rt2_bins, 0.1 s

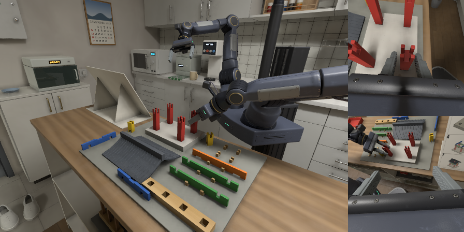R 411 -108 1202, 29 70 -66, 83 -53 -19, 110. L 407 199 973, 47 -58 -67, -77 -63 0, 37. Base. Camera 610 846 1269, -16 -91 -38, -99 17 1

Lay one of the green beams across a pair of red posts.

0 128 128 128 128 128 128 0 123 137 138 128 128 128 180 128 128 128
